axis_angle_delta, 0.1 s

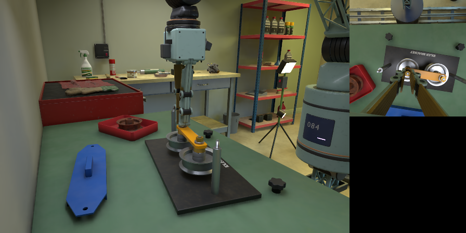R 801 -3 124, 0 0 -100, 15 99 0, 15. Camera 1119 573 314, -43 -86 -28, -89 45 0

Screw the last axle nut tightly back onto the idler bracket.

position: 0.0 0.0 0.0; rotation: 0.00 0.00 -1.00 8.0; gripper: 0.0
